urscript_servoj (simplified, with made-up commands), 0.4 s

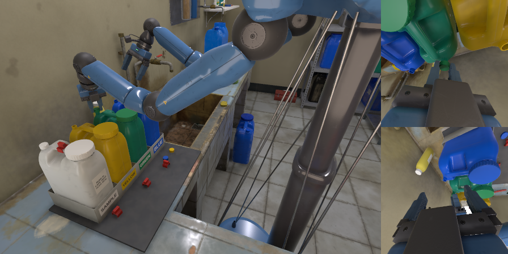R joints -15 51 73 20 -99 113, 696 8 726, 29 44 -85, -95 7 -29, 94. L joints 7 43 71 12 -98 153, 710 222 626, 31 -15 -94, 41 91 -1, 25. Torso joints 826. Base. Camera -90 670 1039, 48 -70 -53, -83 -56 -1
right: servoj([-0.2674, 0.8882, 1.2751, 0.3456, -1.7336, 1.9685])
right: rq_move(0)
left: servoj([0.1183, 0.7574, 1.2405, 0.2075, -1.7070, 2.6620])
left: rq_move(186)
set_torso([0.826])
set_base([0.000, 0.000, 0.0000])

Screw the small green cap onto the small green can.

left: servoj([0.1147, 0.7508, 1.2252, 0.2028, -1.6843, 2.6634])
left: rq_move(148)
set_base([0.000, 0.000, -0.0001])
